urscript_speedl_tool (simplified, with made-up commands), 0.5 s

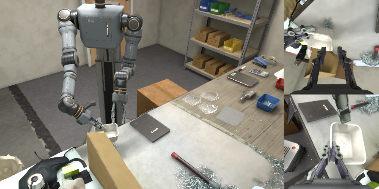R -187 832 907, 75 66 1, 16 -18 -97, 2. L -101 774 904, -5 81 -59, 97 18 16, 37. Camera 930, 2 56 83, 100 -3 0

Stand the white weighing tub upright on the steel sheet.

right: speedl(in_tool([0.000, 0.000, 0.000, 0.00, 0.00, 0.00]), a=5)
right: rq_move(255)
left: speedl(in_tool([0.007, 0.002, 0.033, -0.01, 0.00, -0.01]), a=5)
left: rq_move(185)
